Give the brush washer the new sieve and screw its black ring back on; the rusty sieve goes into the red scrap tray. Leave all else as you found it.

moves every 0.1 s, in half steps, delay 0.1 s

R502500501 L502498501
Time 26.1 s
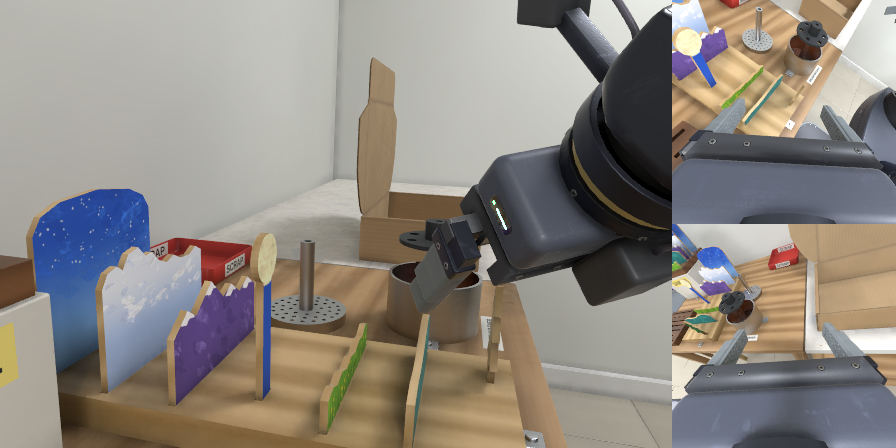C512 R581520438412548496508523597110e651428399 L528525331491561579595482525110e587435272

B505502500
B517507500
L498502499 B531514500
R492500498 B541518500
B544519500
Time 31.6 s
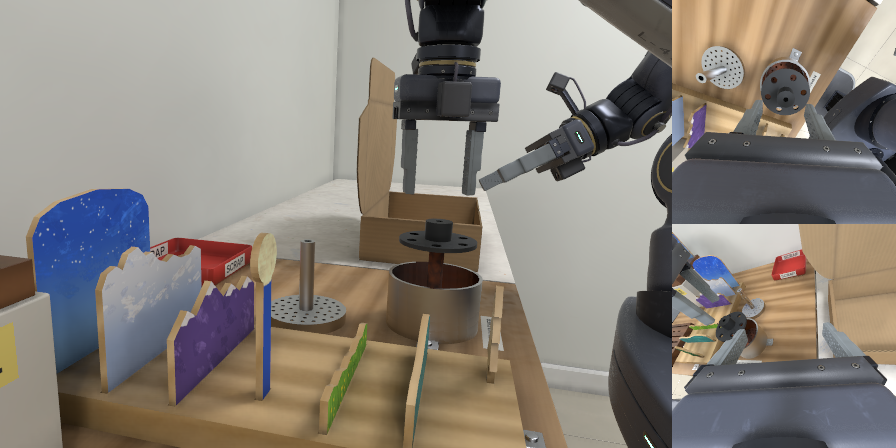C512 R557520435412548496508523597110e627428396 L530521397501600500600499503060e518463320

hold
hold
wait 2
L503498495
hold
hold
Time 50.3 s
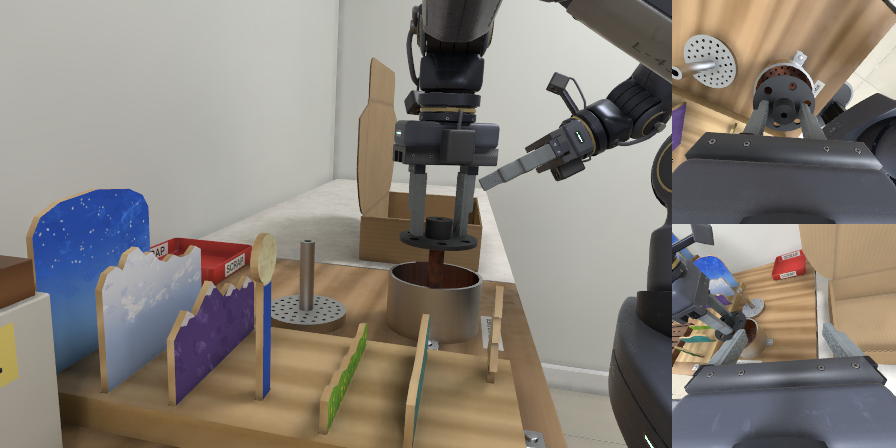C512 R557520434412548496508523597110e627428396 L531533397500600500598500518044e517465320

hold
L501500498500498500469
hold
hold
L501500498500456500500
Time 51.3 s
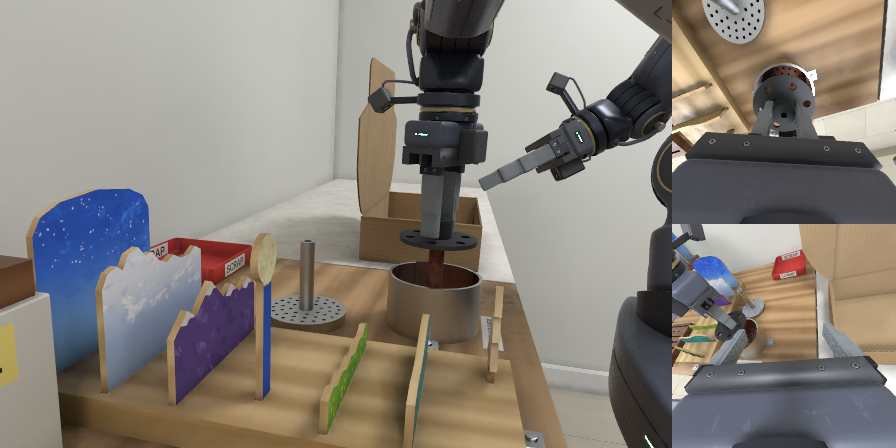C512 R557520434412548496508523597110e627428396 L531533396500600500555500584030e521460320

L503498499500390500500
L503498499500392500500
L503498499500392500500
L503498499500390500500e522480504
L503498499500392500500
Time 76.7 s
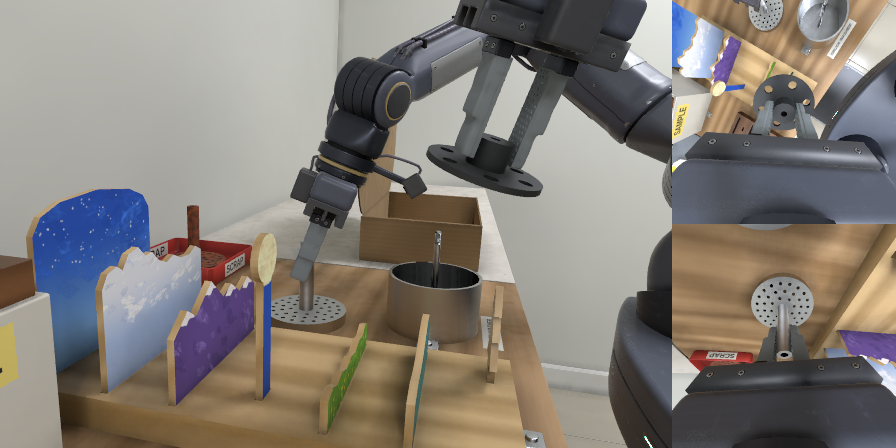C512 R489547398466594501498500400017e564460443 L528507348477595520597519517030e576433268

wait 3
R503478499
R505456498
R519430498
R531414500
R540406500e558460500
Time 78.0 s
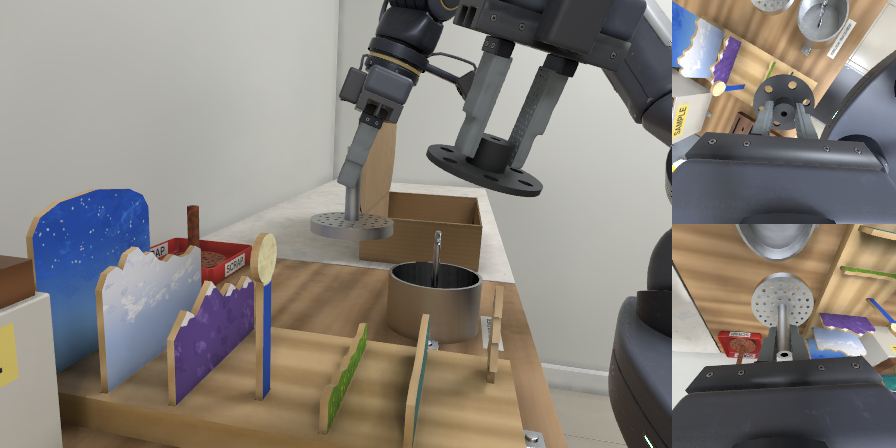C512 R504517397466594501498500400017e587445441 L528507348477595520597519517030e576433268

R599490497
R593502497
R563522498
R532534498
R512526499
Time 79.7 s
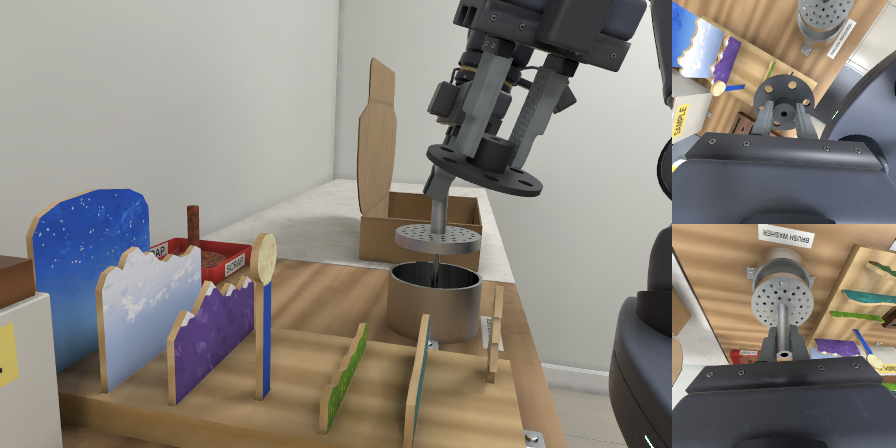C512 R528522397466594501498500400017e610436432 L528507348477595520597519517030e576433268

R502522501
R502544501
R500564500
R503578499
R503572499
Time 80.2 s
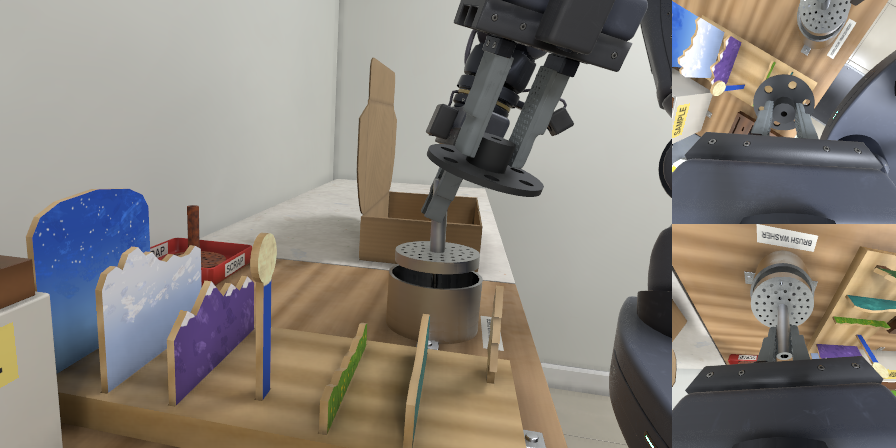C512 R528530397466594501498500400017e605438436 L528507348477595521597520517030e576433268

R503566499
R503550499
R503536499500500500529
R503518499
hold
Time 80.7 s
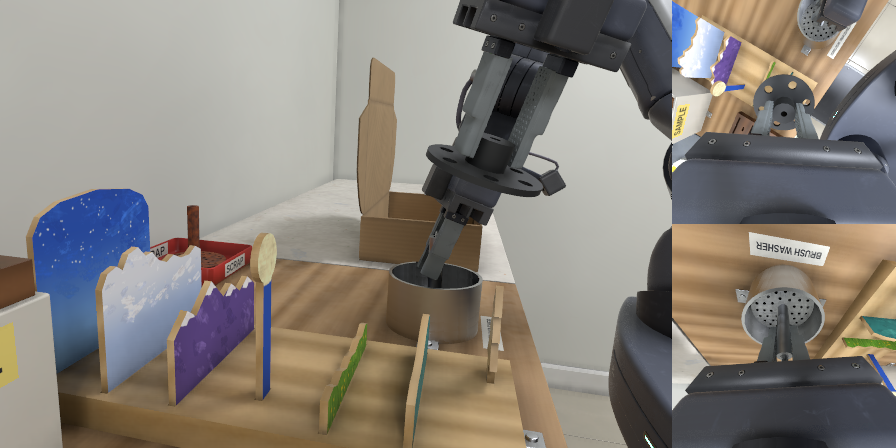C512 R528546397466594501498500400017e592443440 L528507348477595520597519517030e576433268

hold
hold
hold
hold
hold
R511474501e526492497
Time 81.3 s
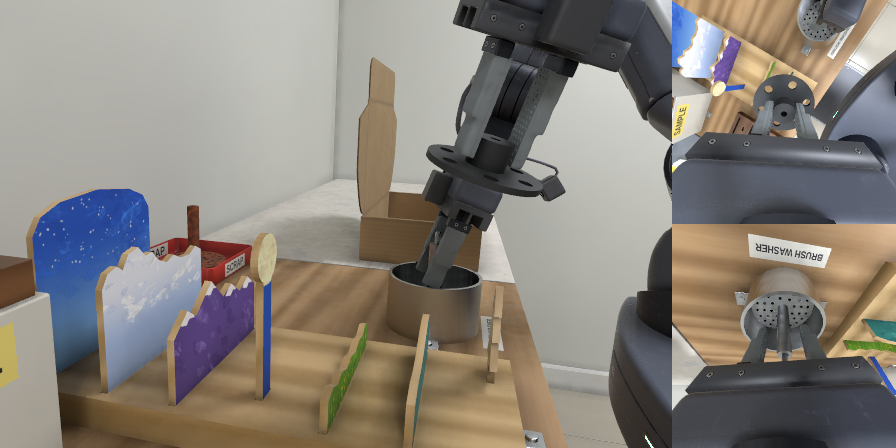C512 R528547397466594501498500400046e591443440 L528507348477595520597519517030e576433268

R520448501
R532420502
R541406507501502498500 L502498501
R550422525501508498500 L503502517499500497500
R556444545499512497500e629460350 L503508535495500496500
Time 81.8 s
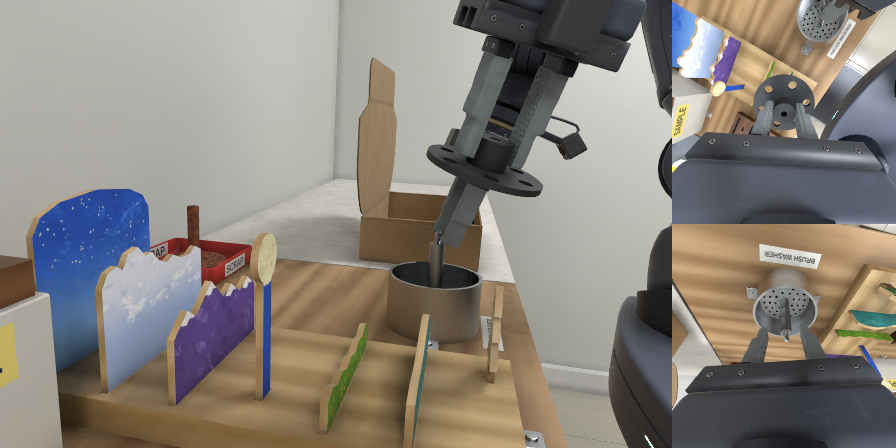C512 R534532398466594501497500400046e610435432 L528507348477595520597519517030e576432268

R560460563499514497500 L503514557493500492500
R566464575499518497500 L504520582492500489500
R573468583499520497500 L506524601488500488500
R576468586499522497500 L505526607486500487500
R578468587499522497500 L507526608487500485500
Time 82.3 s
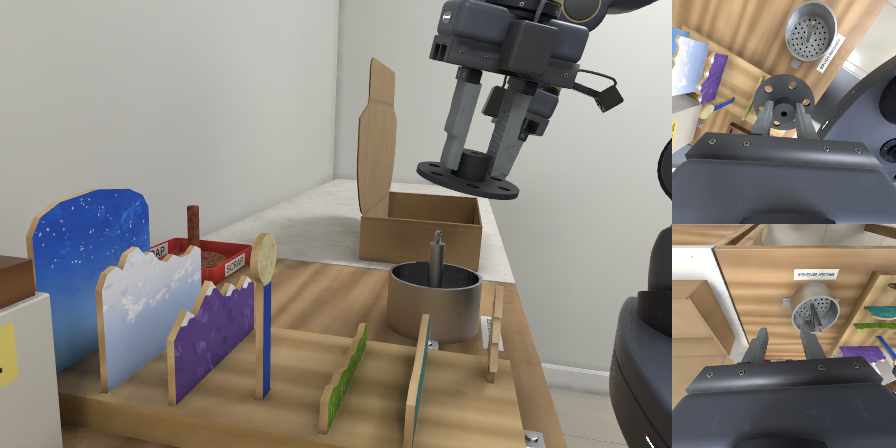C512 R550520414469595506482500402046e639431399 L529511365485598513598513516030e577427295

R575470588500522496500 L507526608489500486500
R565474576501518494500 L506530597491500487500
R553480559501516494500 L504538582493500488500
R535488537502510496500 L503546557495500491500
R516494517 L501550530497500496500
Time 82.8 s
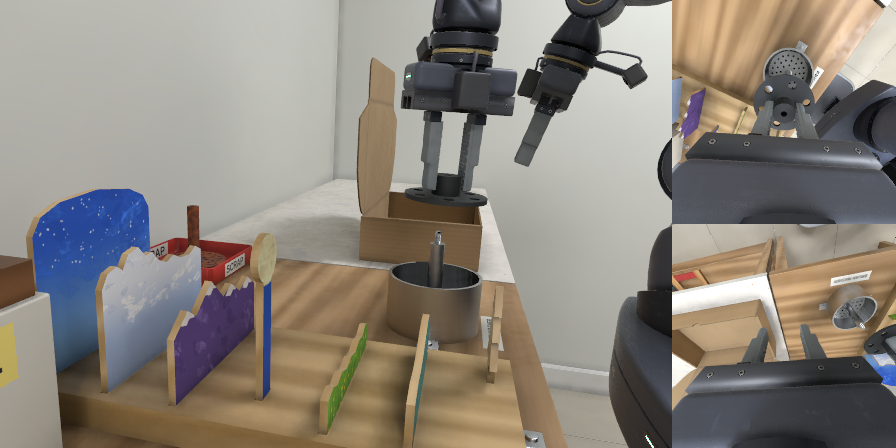C512 R568513435472596510465499406046e647435387 L531519392498600502599502516030e572434329

R505498504501502498500 L502540510
hold
hold
R502498496
hold
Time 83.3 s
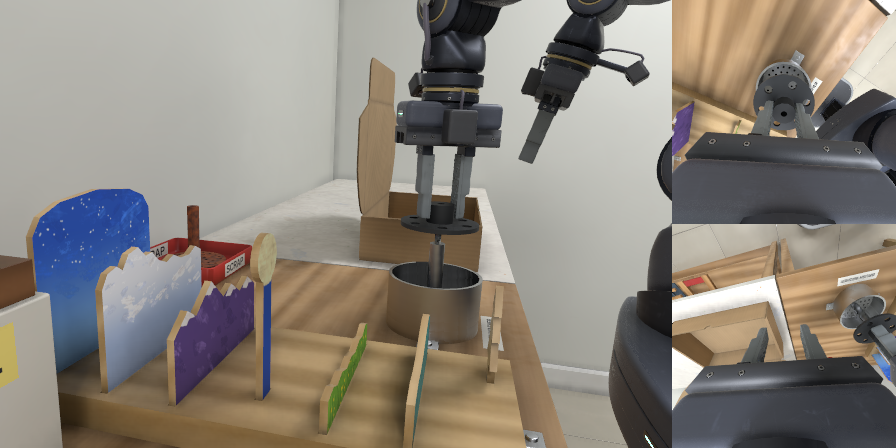C512 R570513437473596511463500407046e647435387 L531527397500600501599500515030e570437336

hold
hold
L499500497
R499500497
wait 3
L502504496
L502510496
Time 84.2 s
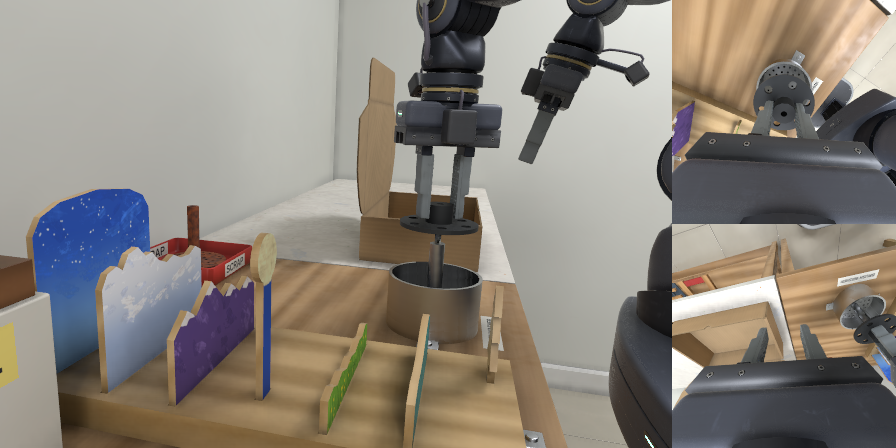C512 R570513437473596511463500407046e647435387 L531528396500600501599500515030e570437336

L501514498
L501512498
L501512498
L501512498
hold
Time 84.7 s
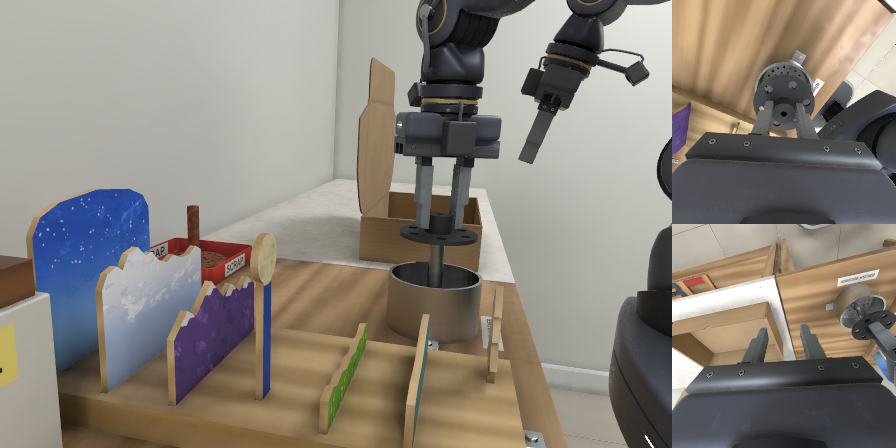C512 R570513437473596511463500407046e647435387 L531531396500600501599500516030e569438337

hold
L502500496500546500500
L502500496500592500500
L502500496500612500500
L502500496499612502500
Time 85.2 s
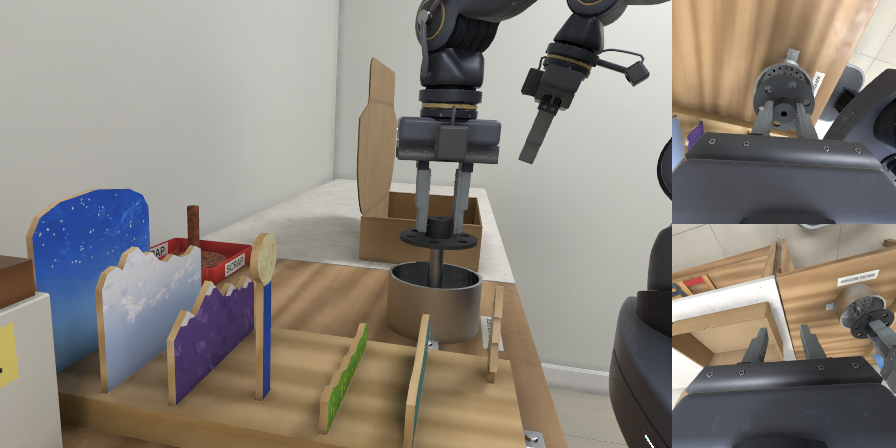C512 R570513437473596511463500407046e647435387 L531532396500600501599500484030e566438336

L499500497499610502500
L499500497499610502500
L499500497499612502500
L499500497501612503500
L499500497501610503500
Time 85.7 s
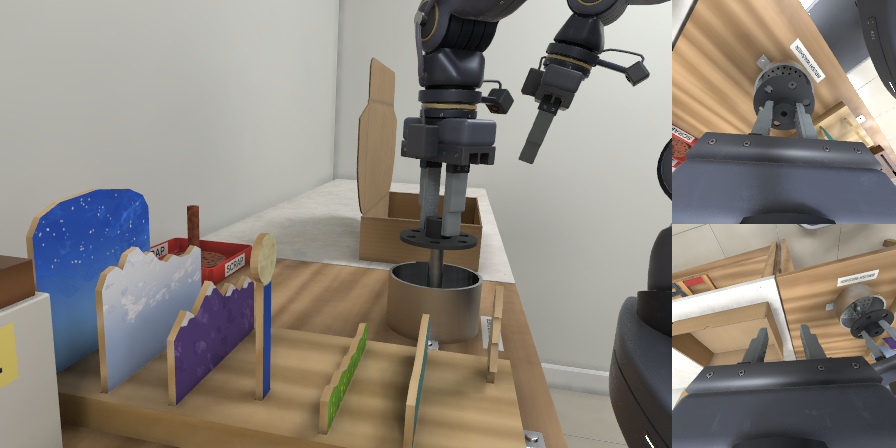C512 R570513437473596511463500407046e647435387 L531532396500600500537500407030e557439331

L499500497501610503500
L499500497501612503500
L501500498501614503500
L501500498502612501500
L501500498502610501500
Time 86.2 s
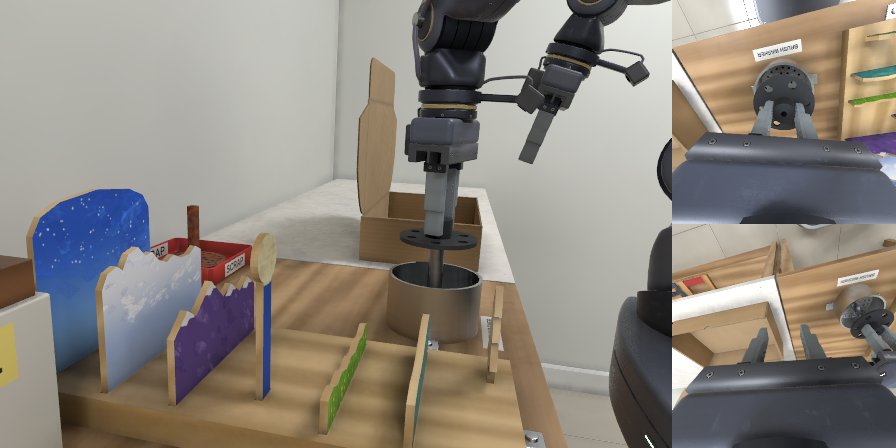C512 R570513437473596511463500407046e647435387 L531532396500600500440500420030e549440327

L501500498502610501500
L501500498502612501500
L501500498502612501500
L501500498502612501500e464518487
L501500498502612501500
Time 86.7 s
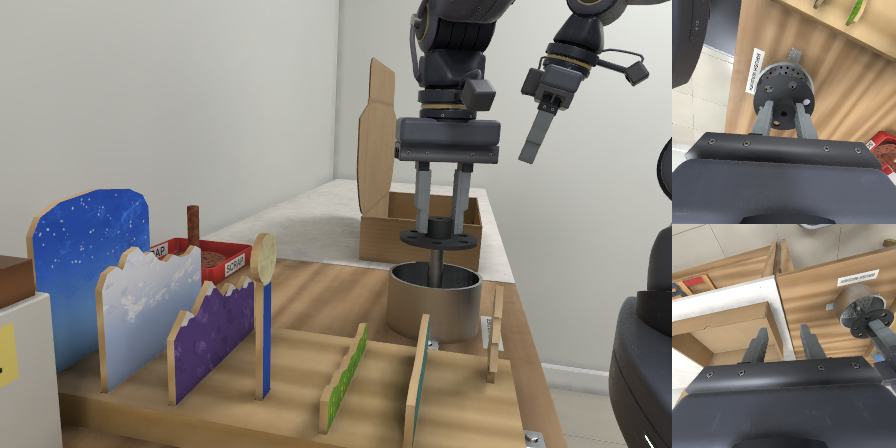C512 R570513437473596511463500407046e647435387 L531532396500600500400500508030e541444324

L501500498502614501500
L501500498502610501500
L501500498502610501500
L501500498502610501500
L501500498502610501500
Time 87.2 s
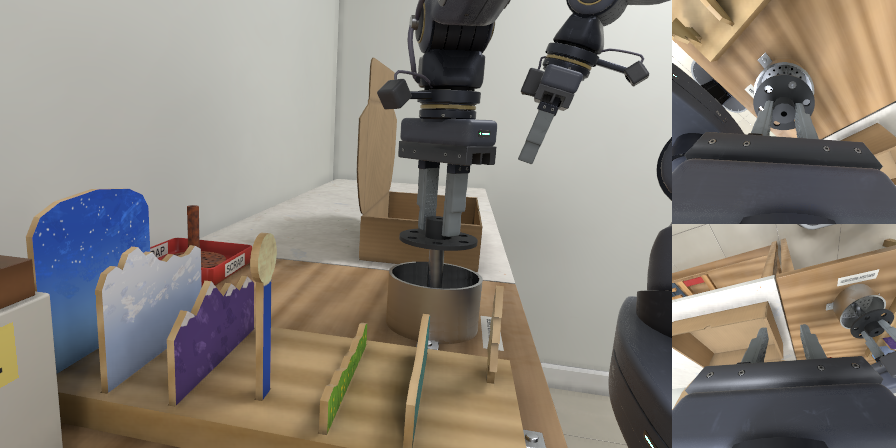C512 R570513437473596511463500407046e647435387 L531532396500600500455500589030e532449322

L501500498502610501500
L501500498502612501500
L501500498502612501500
L501500498502610501500e470528492
L501500498502612501500
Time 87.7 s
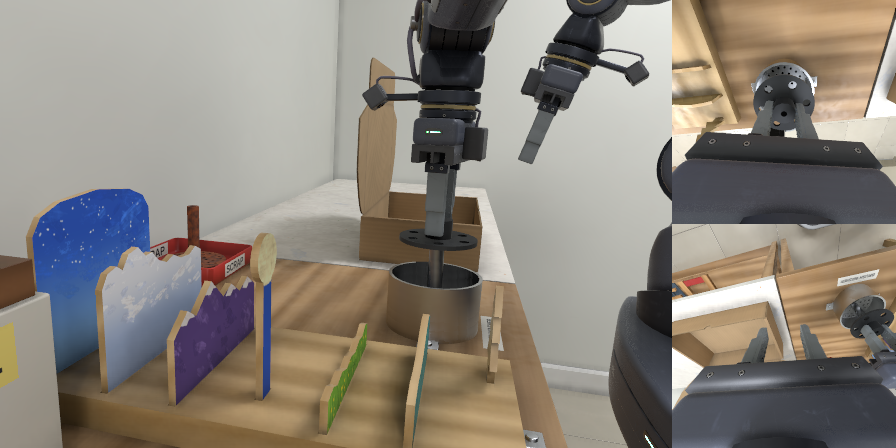C512 R570513437473596511463500407046e647435387 L531532396500600500552500585030e525455321

L501500498502606501500
L501500498502582501500
L501500498503560499500
L501500498503546499500
L502500496502544501500e487518496
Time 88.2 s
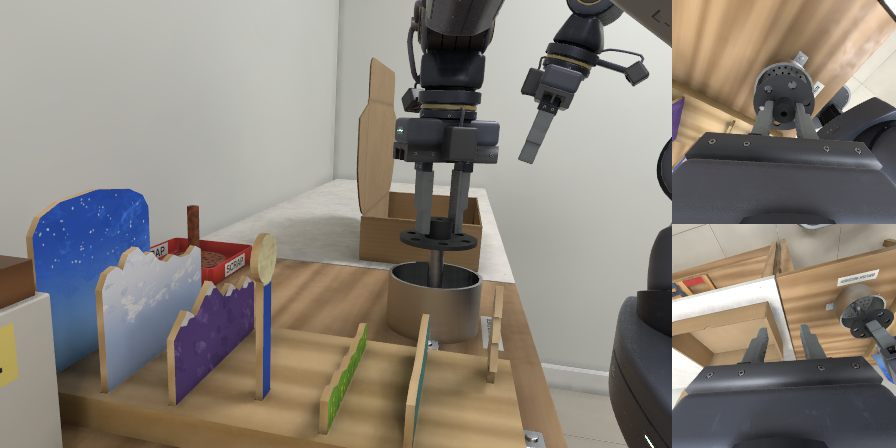C512 R570513437473596511463500407046e647435387 L531532396500600500598500519030e520461320

L502502496500542500514e462554499
L502500496500526500500e461558499
hold
hold
L501500498502500501500
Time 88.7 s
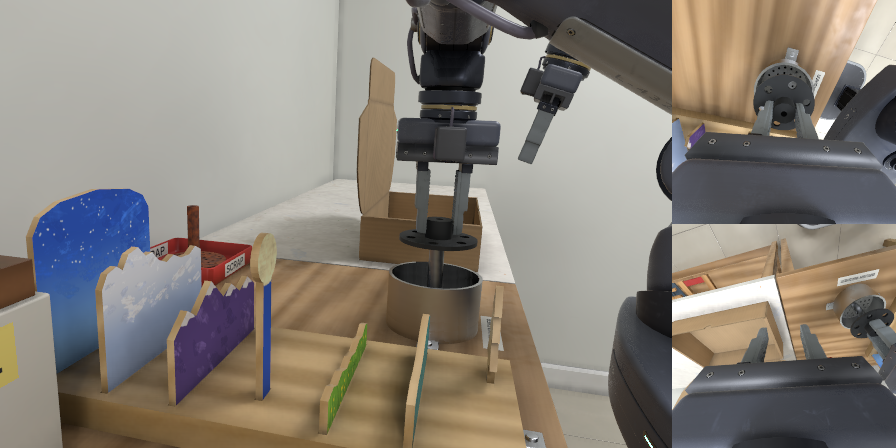C512 R570513437473596511463500407046e647435387 L531532396500600500600500491030e514470320

hold
hold
hold
hold
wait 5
L504500497501454498500
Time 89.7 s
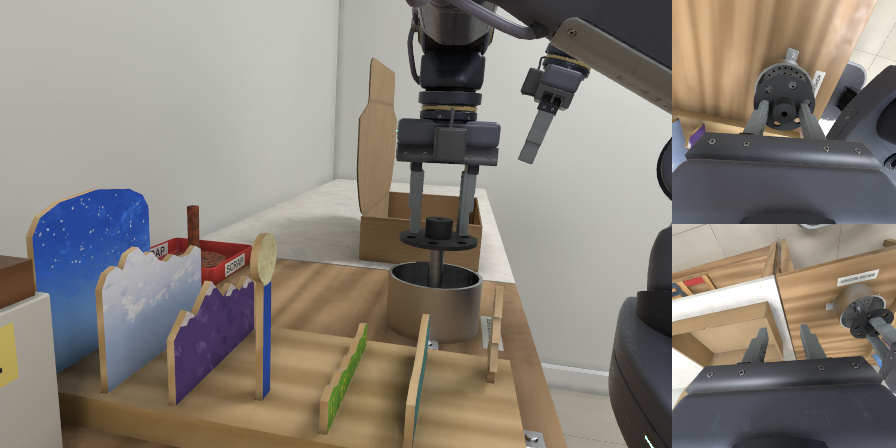C512 R570513437473596511463500407046e647435387 L531532396500600501600500491044e514470320

L504500497501406498500
L503498499500386500500e517474502
L501498498500386500500
L503498499501386498500
L501498498501384498500
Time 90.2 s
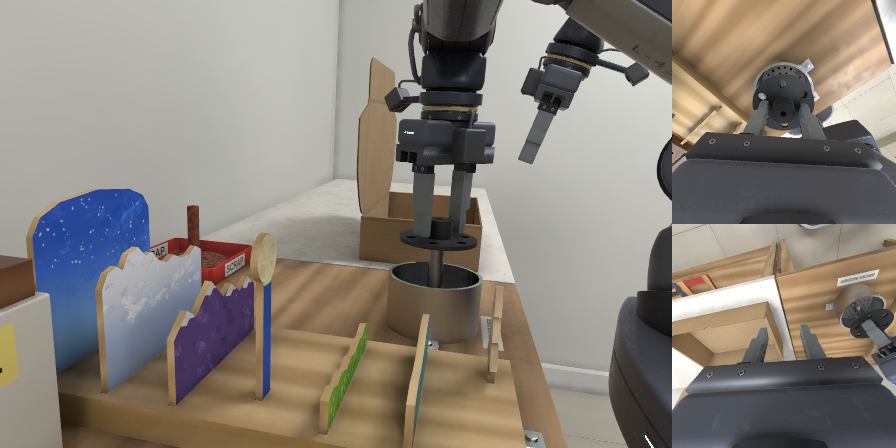C512 R570513437473596511463500407046e647435387 L531533396500600501580500560044e517464320

L501498498500384500500
L501498498500384500500e521476503
L503500499500388500500
L501500498501386498500
L501498498501386498500
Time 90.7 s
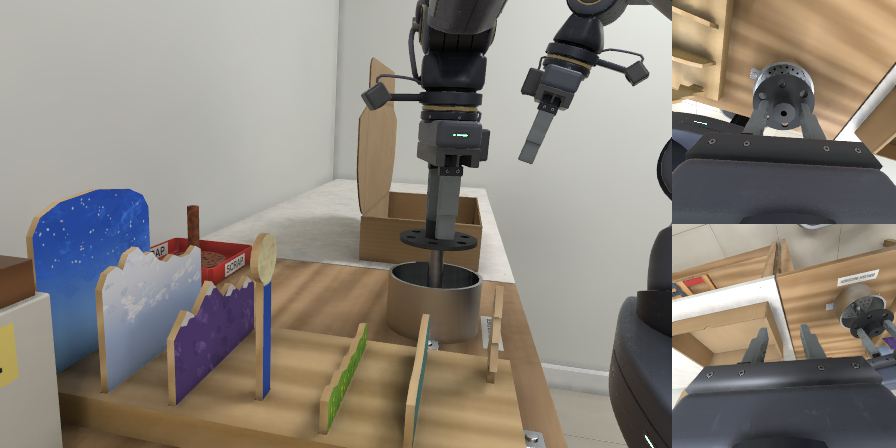C512 R570513437473596511463500407046e647435387 L531533396500600501488499599044e523457320

L501498498501386498500
L503498499500386500500
L503498499498386499500
L503498499501384498500
L501500498501384498500e524482505
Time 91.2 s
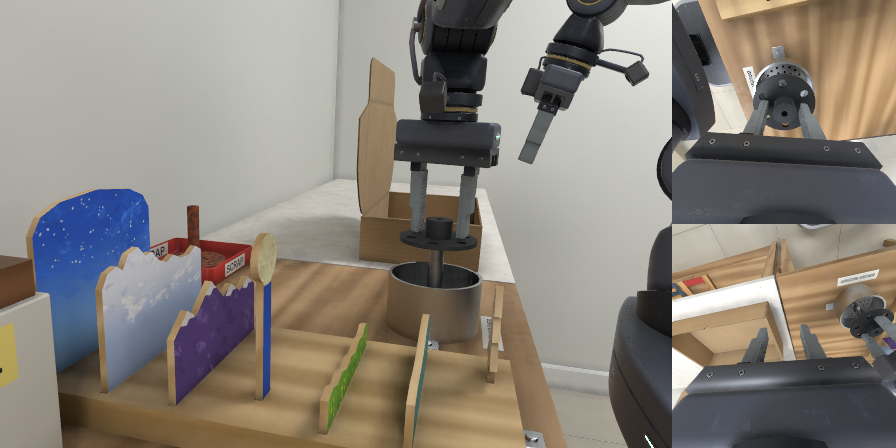C512 R570513437473596511463500407046e647435387 L531533397500600500408500539044e531450322

L502500496500386500500
L501500498500384500500
L503498499500388500500
L501498498501386498500
L501498498501384498500
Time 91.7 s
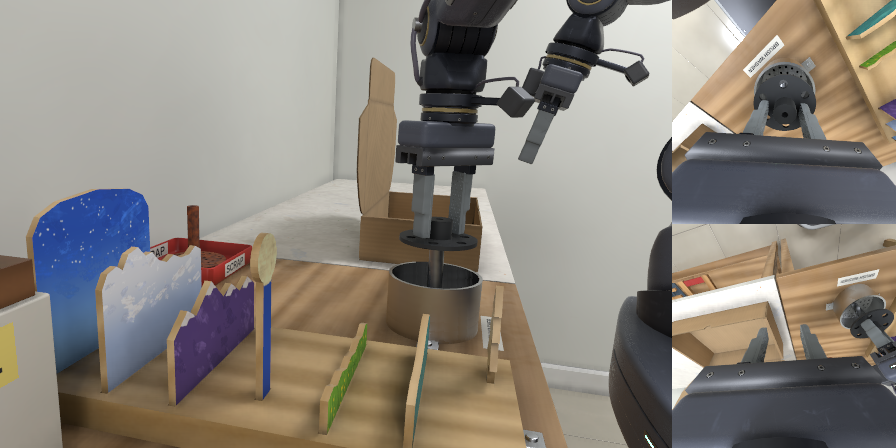C512 R570513437473596511463500407046e647435387 L531533397500600500420500440044e539445324

L501500498501384498500
L501500498500386500500e526490511
L501498498500386500500
L501498498500386500500
L503498499501384498500
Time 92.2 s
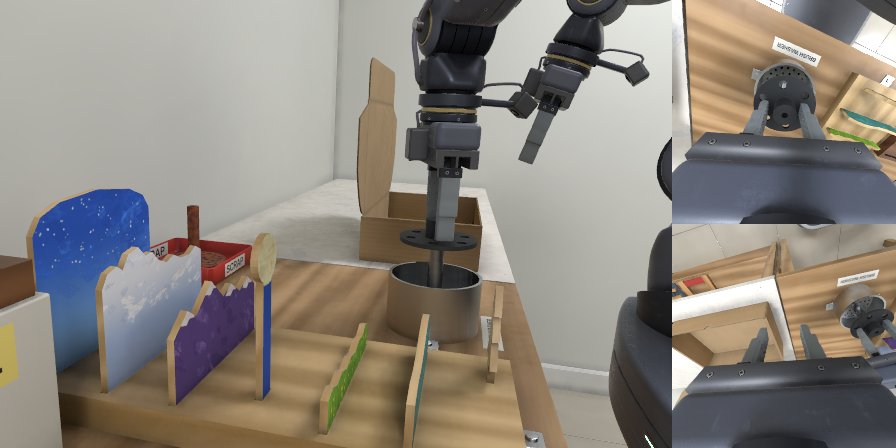C512 R570513437473596511463500407046e647435387 L531533397500600500512500401044e547441327

L504500497501384498500
L501500498500386500500
L501498498500388500500
L501498498500392500500
L502500496500432500500
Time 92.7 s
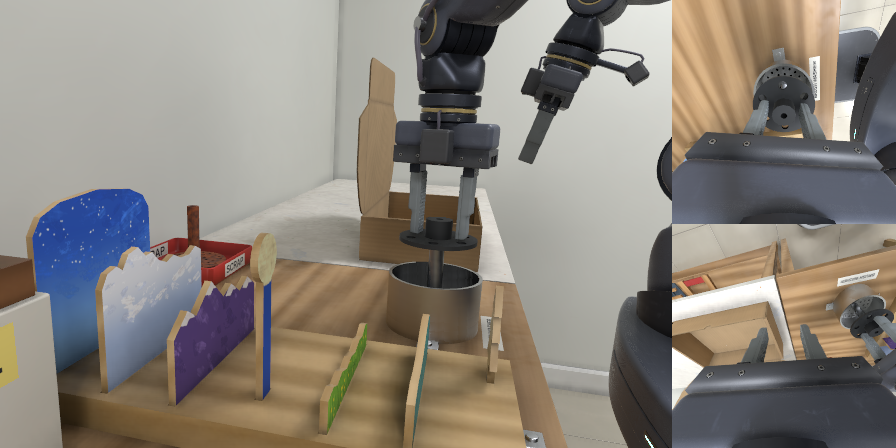C512 R570513437473596511463500407046e647435387 L531533397500600501592500462044e556439331

L501500498
hold
L499498497500500500460
L501498498500500500460
L501498498500500500460
hold
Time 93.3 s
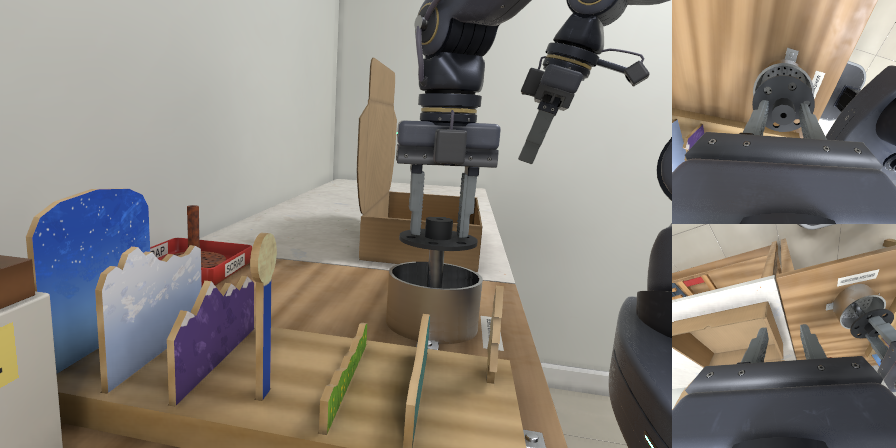C512 R570513437473596511463500407046e647435387 L531533397500600500600500491044e559439332

hold
L502500496500502500469
hold
L502500496500500500500
hold
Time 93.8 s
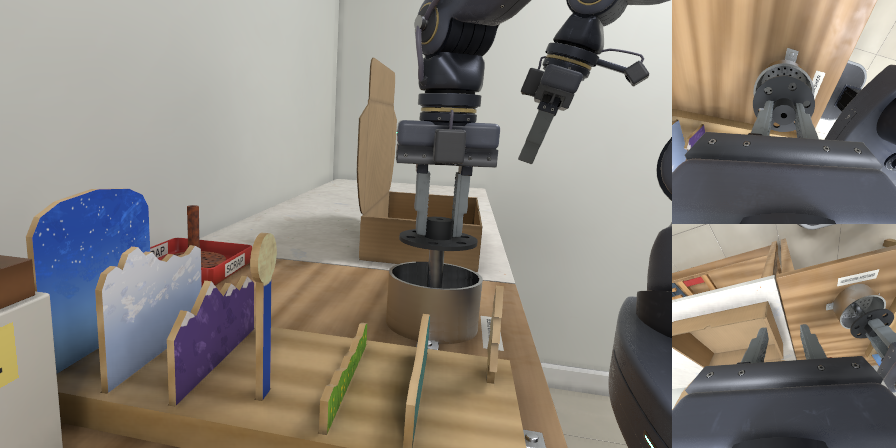C512 R570513437473596511463500407046e647435387 L531533397500600500600500490030e559439332

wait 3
L502500496500546500500
L502500496500592500500e466504483
L502500496500614500500
L501500498502614501500
L501500498502616501500
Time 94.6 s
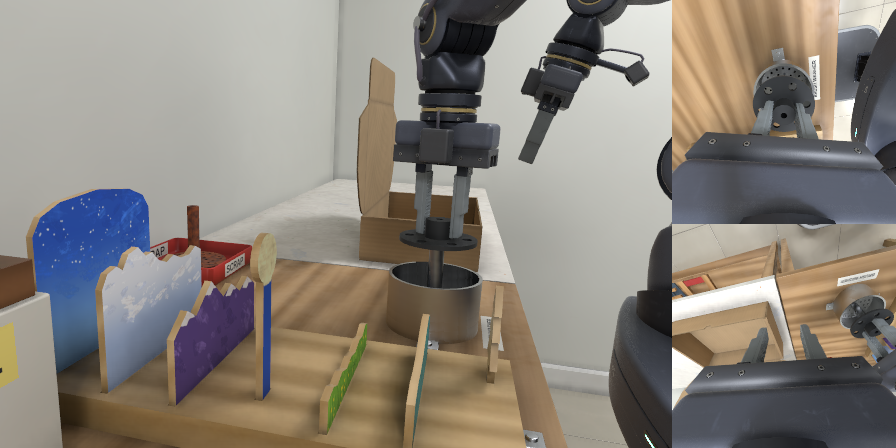C512 R570513437473596511463500407046e647435387 L531533397500600500581500442030e553439330

L501500498501614503500
L501500498501614503500
L500500500502614501500
L500500500502616501500
L500500500502614501500e464516487
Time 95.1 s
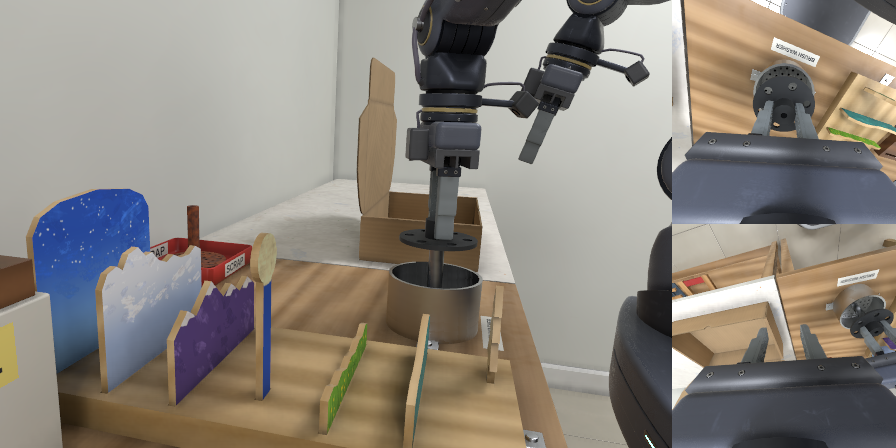C512 R570513437473596511463500407046e647435387 L531533396500600500490500401030e545442326

R501498498 L500500500502616501500
L499500502502616501500
L501500503502614501500
L501500503502616501500
L501500503502616501500
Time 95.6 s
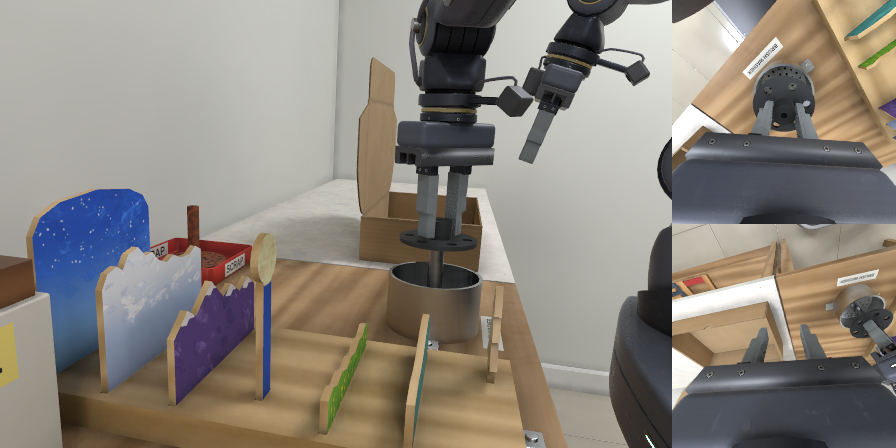C512 R570513437473596511463500407046e647435387 L531533396500600500409500459030e537446324

L503500504502614501500e467524490
L503500504502614501500
L503500504502614501500
L504500502502614501500
L504500502502614501500
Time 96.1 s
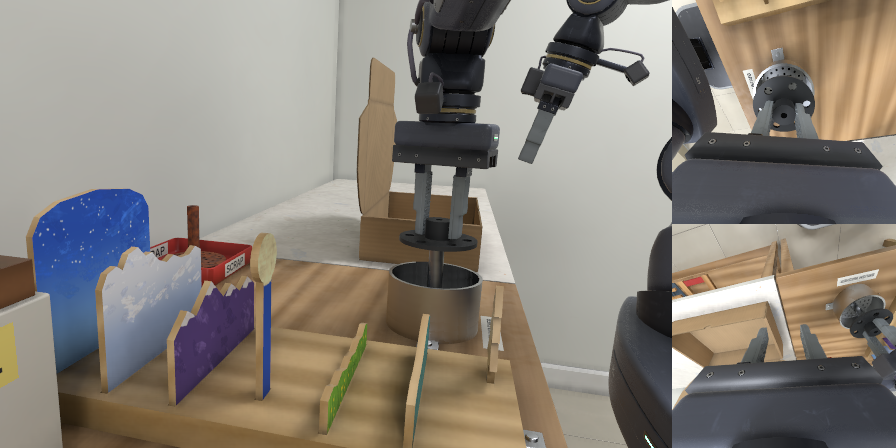C512 R570513437473596511463500407046e647435387 L530533396500600500419500559030e529452321

L505500503502616501500
L505500503502614501500e470530494
L506500501502616501500
L506500501502618501500
L504500500503616499500
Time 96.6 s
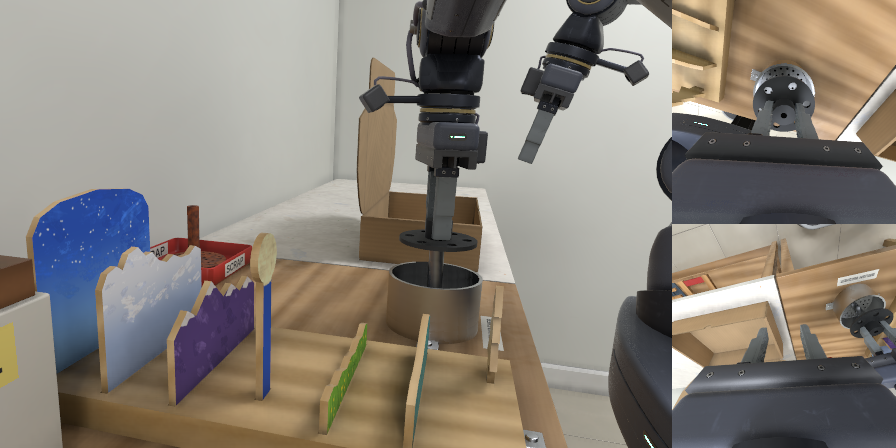C512 R570513437473596511463500407046e647435387 L530533396500600500509500600030e522459320

L504500500502616501500
L505500498502616501500e476534499
L505500498500614500500
L505500498500616500500
L504500497500606500514
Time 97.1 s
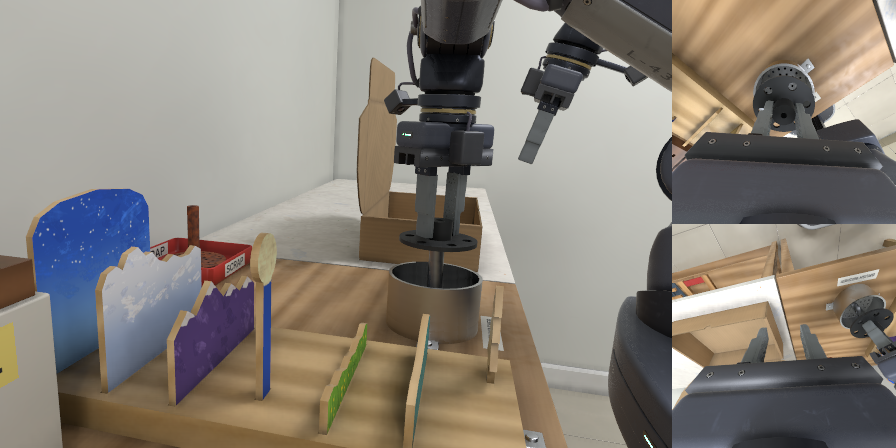C512 R570513437473596511463500407046e647435387 L531533397500600500591500541030e516467320

L504500497500570500500
hold
hold
hold
hold
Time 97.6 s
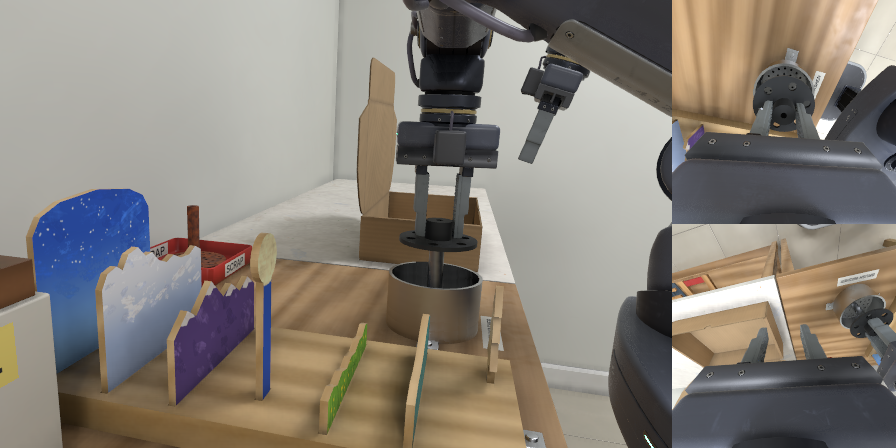C512 R570513437473596511463500407046e647435387 L531533397500600500600500491039e514470320

hold
hold
L501498498500454500500e503494499
L501498498500408500500
L503498499500386500500
L503498499501386498500
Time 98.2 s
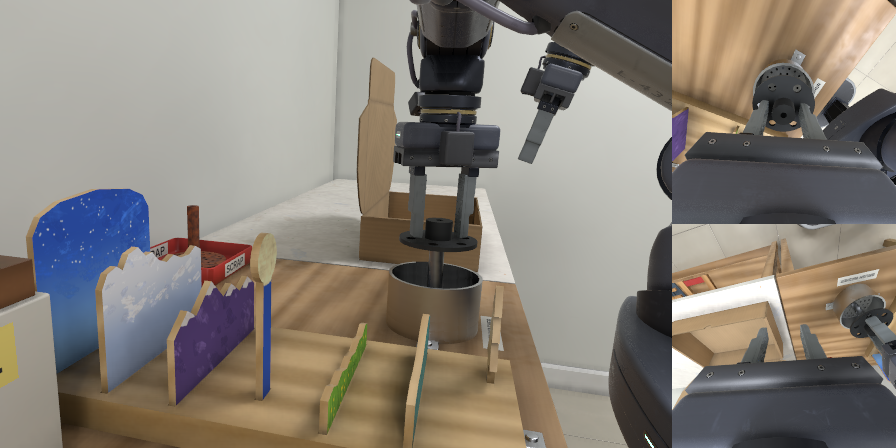C512 R570513437473596511463500407046e647435387 L531533396500600500597500523044e515468320

L501498498503386499500e519474498
L501498498500384500500
L503498499500386500500
L503498499500386500500
L502500496500384500500
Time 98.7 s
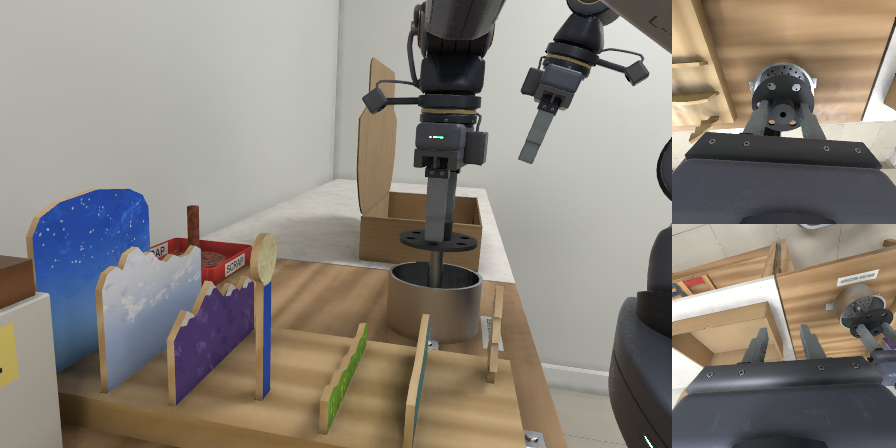C512 R570513437473596511463500407046e647435387 L531533397500600501529499596044e521460320

L501498498501386498500e521476502
L501498498501388498500
L501498498500386500500
L501498498500384500500
L503498499501386498500
